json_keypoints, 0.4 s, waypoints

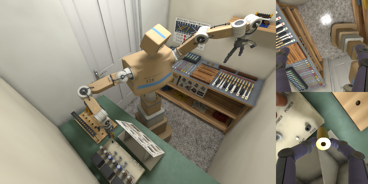R 214 -528 150, 0 0 -100, -91 42 0, 19, tips 0 -16 145, 0 20 146. L 388 436 648, 0 0 -100, 0 -100 0, 126, tips 0 75 146, 0 -74 147. Base. Camera 798 -489 1227, -61 27 -74, 47 88 -7
{"right": {"points": [214.5, -527.3, 269.8, 231.8, -535.9, 149.7, 196.4, -519.3, 149.8], "thumb": [0.0, -15.7, 144.7], "index": [0.0, 20.0, 145.8]}, "left": {"points": [387.4, 435.9, 768.2, 387.5, 363.2, 648.0, 387.6, 509.3, 648.4], "thumb": [0.0, 74.6, 146.0], "index": [0.0, -74.1, 146.5]}, "base": [0.0, 0.0, 0.000]}

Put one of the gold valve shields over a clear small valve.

{"right": {"points": [365.8, -521.6, 308.9, 377.2, -523.6, 188.8, 353.6, -519.0, 188.9], "thumb": [0.0, 18.4, 123.7], "index": [0.0, -32.0, 105.8]}, "left": {"points": [387.4, 436.0, 767.3, 387.4, 363.1, 647.3, 387.6, 509.2, 647.4]}, "base": [0.1, -0.1, 0.000]}
